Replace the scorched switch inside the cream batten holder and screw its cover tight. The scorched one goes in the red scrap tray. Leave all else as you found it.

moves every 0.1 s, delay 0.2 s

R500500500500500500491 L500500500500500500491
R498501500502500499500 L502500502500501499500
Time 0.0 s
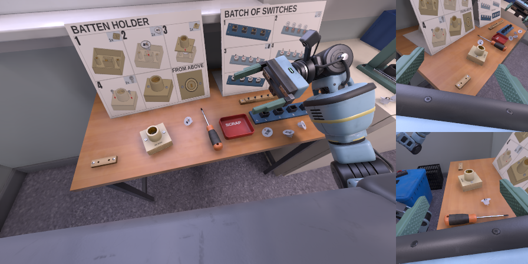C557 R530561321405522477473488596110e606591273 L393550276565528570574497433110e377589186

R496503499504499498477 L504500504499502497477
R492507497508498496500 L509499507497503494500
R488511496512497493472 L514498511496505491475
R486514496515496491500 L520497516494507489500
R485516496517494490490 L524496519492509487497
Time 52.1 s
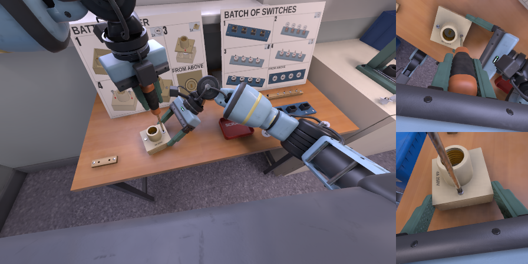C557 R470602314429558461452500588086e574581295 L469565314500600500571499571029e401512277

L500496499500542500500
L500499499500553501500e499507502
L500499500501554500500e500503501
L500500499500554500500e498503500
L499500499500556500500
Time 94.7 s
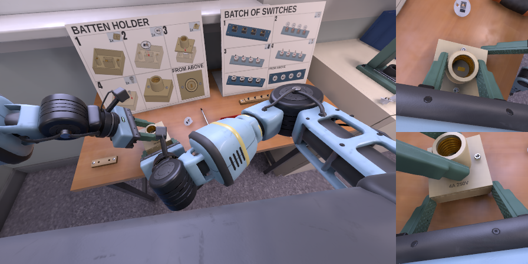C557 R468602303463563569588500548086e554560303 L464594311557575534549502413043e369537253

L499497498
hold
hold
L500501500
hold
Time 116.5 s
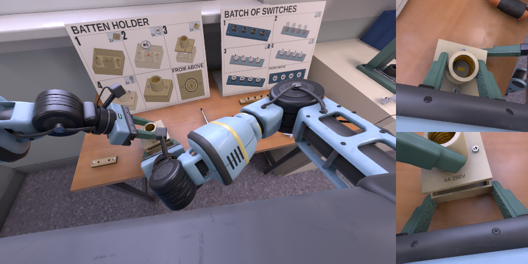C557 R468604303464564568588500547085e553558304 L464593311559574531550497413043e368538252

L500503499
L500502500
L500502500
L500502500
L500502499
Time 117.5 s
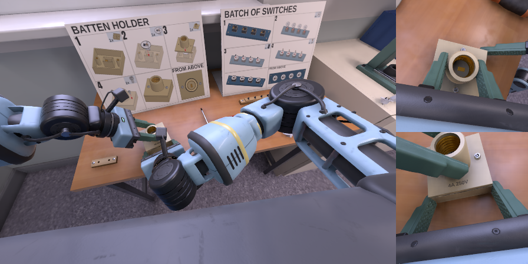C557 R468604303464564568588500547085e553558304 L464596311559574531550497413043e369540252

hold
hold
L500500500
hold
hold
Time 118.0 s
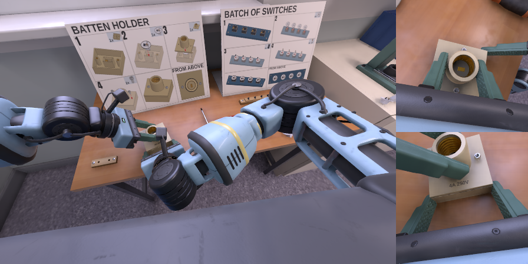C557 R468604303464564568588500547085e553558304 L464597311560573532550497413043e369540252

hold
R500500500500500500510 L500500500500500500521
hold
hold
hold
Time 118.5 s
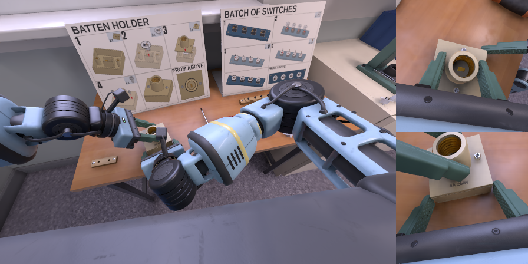C557 R468604303464564568588500547095e553558304 L464597311560574532550497413063e369540252

R501497499 L499499500
R503491496 L498498499
R504481494 L498494498500501500500
R505468494500498498500e501480504 L496487497
R507463497501495494496e502464506 L495481497
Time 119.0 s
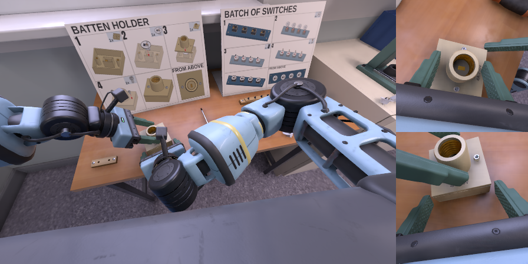C557 R469600301464564568588500547095e553556304 L463595311560574531549497413064e368540251

R510470500502489488500e508458506 L494479497
R513480504502483481493e514462504 L494478498500500500503
R516490507502477475500e518465502 L495478497499499500500
R518496507503473472496 L495477498499497499500
R520499507502471472500 L495478499498495497500
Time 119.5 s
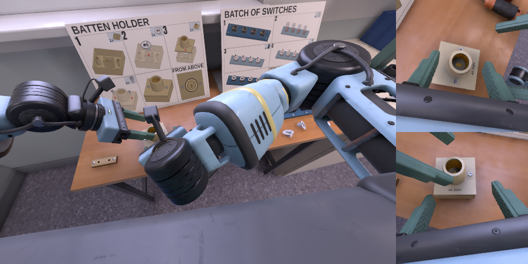C557 R475586302467572561570476567087e559536307 L460584309560574531549497413067e366535247

R520498507501470474496 L496477502497492495500
R520499508501468475500 L497477503496490494500
R520499508501467476496 L498477503495489494497
R520498507500467477500e518479494 L498477503495489493500e498491494
R520497507499466478496e518481494 L498476503495489492500e497490494
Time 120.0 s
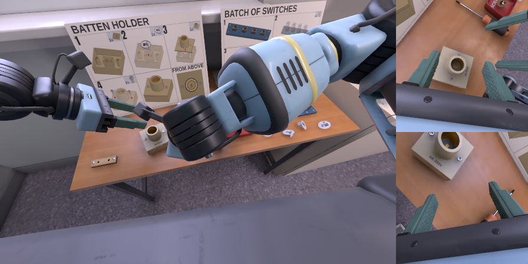C557 R486584305475585546505454589075e571522305 L458571310561571536562487422064e364532243

R520497507498465479500e517484494 L497476503495488492500
R520498507497464481496 L497477504495489493500
R520498507497463483500 L498477504495489493500
R520497508496463484496 L498476504495489492497
R520497508495463485500 L497476503496489491500
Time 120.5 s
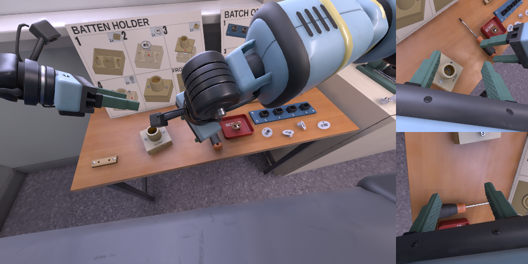C557 R496583309483594530441466574067e578516303 L457560312562566542573472437064e363529241

R520497507494462487497 L497476503496490491500
R520497506494461488500 L498477503495490492500
R520496507493462490496 L498477504495490492500
R519496507493463491500e506503499 L498477503495490491500
R516497506493467493500e504501499 L497481503496492492500
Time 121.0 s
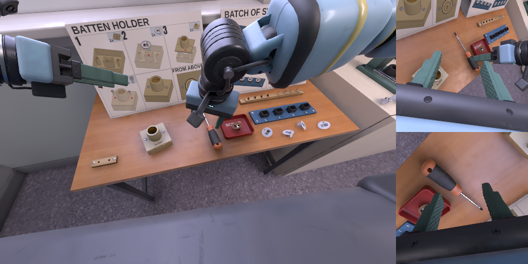C557 R507582312493599512402491517056e586517301 L456547314563560550578455456061e363526238

R512498504495476495500 L498486502497494494500
R508499502497486497500 L499492501498496497500
R503500501498494499500
L500499500
hold
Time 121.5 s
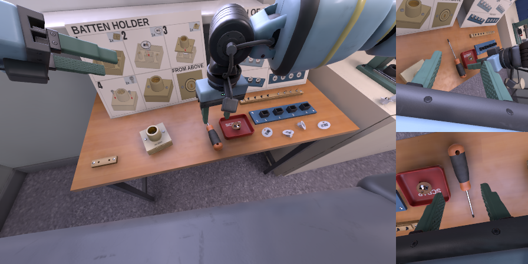C557 R514580315500600500404500473056e588518301 L455539315563556554577444468061e362524237

hold
R499506502501500500496
R498514506501500500490
R496525510500500500500
R495534513500500500496
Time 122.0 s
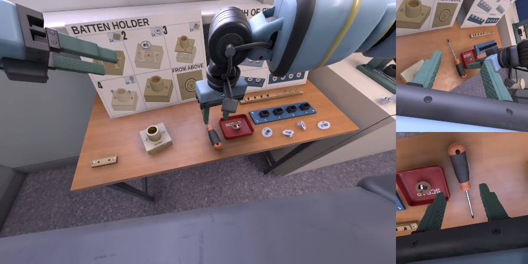C557 R513583316500600500404500473046e588520301 L455539315563556554577444468061e362524237

R496536511
R498532508e493514504
R498526504 L500500500
R499522501
R500516500
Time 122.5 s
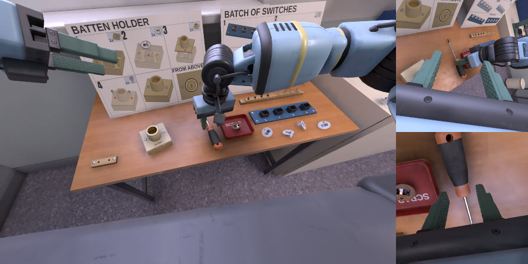C557 R512599321500600500404501473042e584527304 L455539315563556554577445468061e362524237

R500510500
R500504500
R500501500
hold
R500500500500499500460
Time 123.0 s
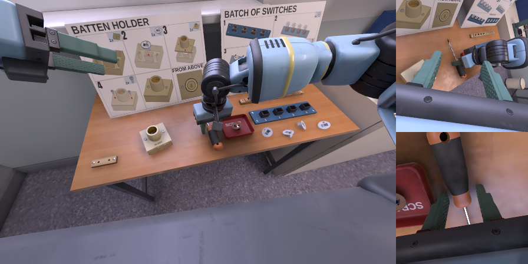C557 R512605321500600500404500473042e583531304 L455539315563556554577445468061e363524237

R500500500500499500460
R500500500500500500463
hold
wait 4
R500492500 L501501500
R500482500 L503501501
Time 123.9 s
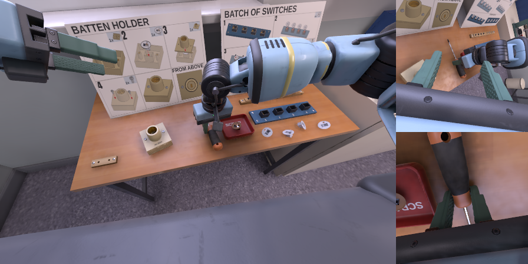C557 R512605321500600500404500473026e583531304 L455539315563556554577444468061e362524237

R498469501500503502500 L506503501e502495503
R496462503501507504500 L508504502
R491465505503514509500 L509504502
R486473507504521514500e513488494 L509505503
R483478508503526517500e516493494 L510505503
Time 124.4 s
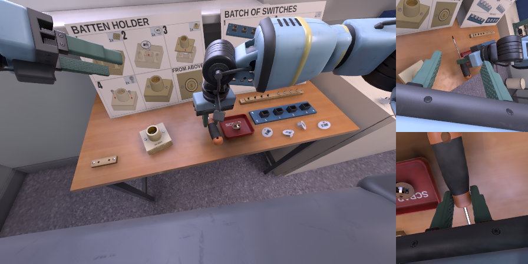C557 R510591322496600502402496480026e587525303 L458540315563556554577445468061e364523239

R481479509502529520500 L510504502
R481480509501529521500 L509505502
R481480509499528522500 L509505502
R481481509496527523500 L509505503
R481480509495526524500 L510504503
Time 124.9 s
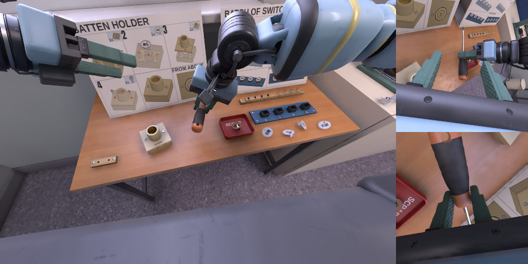C557 R500579326466593516412462528026e594524300 L463542317563556554577445468061e366522244

R481479509493525525500e511506496 L510504503
R482479509492524526500 L509505502500500499500
R482479509491522525500 L509505502
R484482508490519524500 L508505502
R488485506492514519500 L506502502
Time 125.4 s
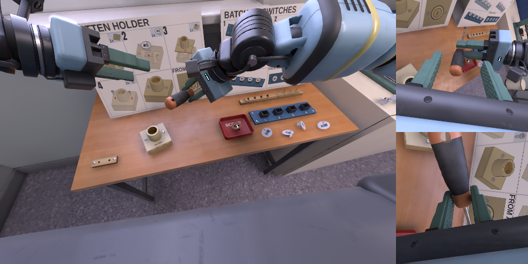C557 R491570331440575528453438563026e599528299 L468545318563556554576444468061e368522248

R493490504494509512500 L504502501
R497495502497504506500
L500500500
R500500500
hold
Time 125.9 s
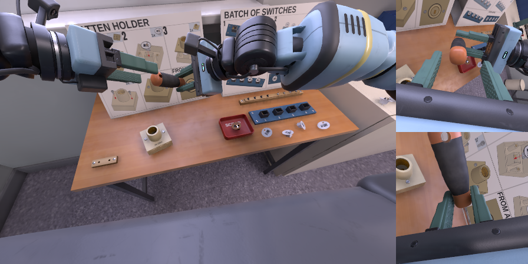C557 R486563334427559535488439578026e601534298 L470547319563556554576444468061e370522251

L501501501
L504505504
L508511507500500501500
L514518512
L519522516
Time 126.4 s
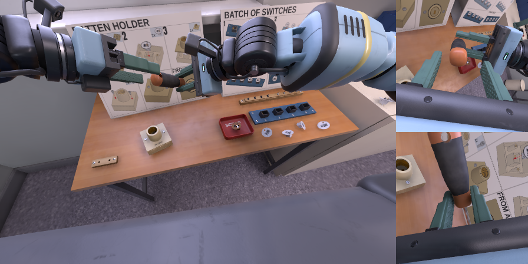C557 R486563334427559535488439578026e601534299 L472549321563556554577445468061e371523253

L520521517500499500500e517505523
Re500496500 L518518516e515503520
L513512511500500500500
L509507507
L504504503
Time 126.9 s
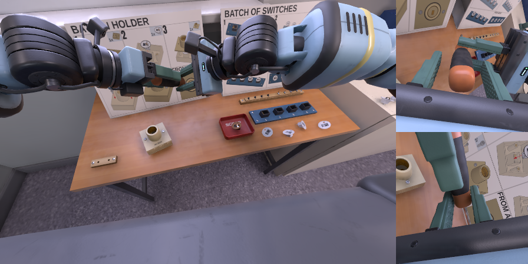C557 R486562334427559535488439578026e601532298 L481559329563556554577445468061e379525264

hold
hold
L500500500500500500460
L500500500500500500460
L500500500500500500460
L500500500500500500460
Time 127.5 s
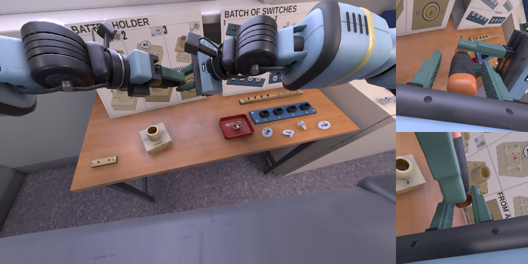C557 R486563334427559535488439578026e601533298 L483560330563556554577445468048e380525265

hold
hold
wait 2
R500500500500500500523
hold
hold
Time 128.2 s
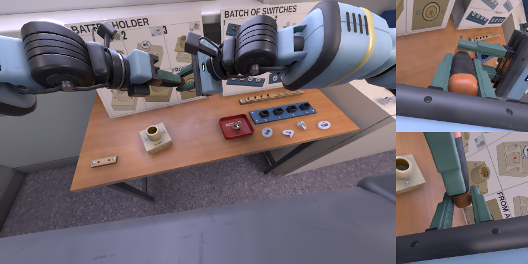C557 R486563334427559535488439578027e601533298 L483560330563556554577445468029e380525265

hold
R502498499
R505495497
R512491494500500500508
R519486491
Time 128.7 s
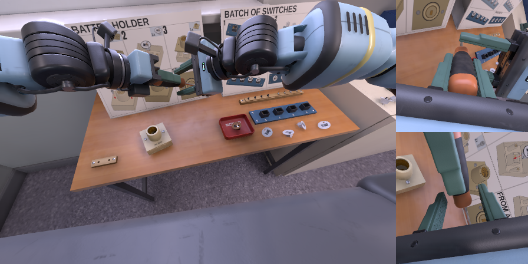C557 R486562334427559535488439578049e602532298 L483560330563557554577445468029e380525265

R523482489500500500512 L498499498498498500500
R523482488 L496499496494496500500
R517489489497498500508 L492498493487492501500
R508502491493495500500 L487497490480487501500
R498514493490493501507 L483496487475483501500e503481497
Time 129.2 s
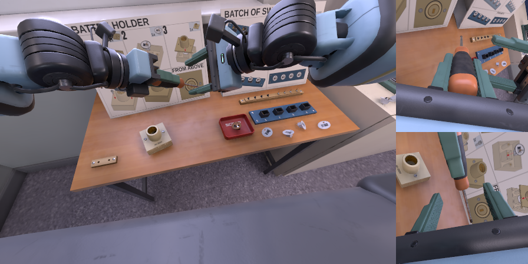C557 R497554328427559535488439578070e612529291 L481560328560560553578443476029e380524264

R490524494487492501500 L481496485473481502500e504479497
R485529495485491501507 L481496483474479504500
R484531495484491501500 L480495483475477505500
R485531495484491500508 L480495484476476506500
R485530494485490500500 L480495484478475507500
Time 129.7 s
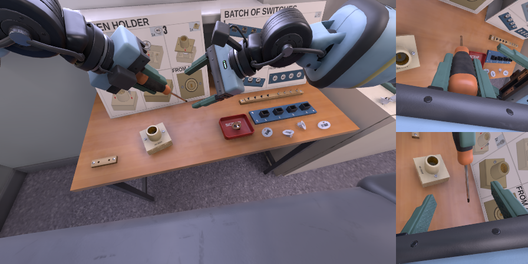C557 R493565325422562510477458588086e607538295 L472557320541583537579447531029e382513263

R485530494485490500507 L480495484479474508500
R485530495485491499500 L480494483481473509500e509489503
R486529495485491499507 L480494484483473510500e508493504
R487528495486491499500 L480494485484474511500e509498507
R489523496488493498500 L484494487487478510500e508498506
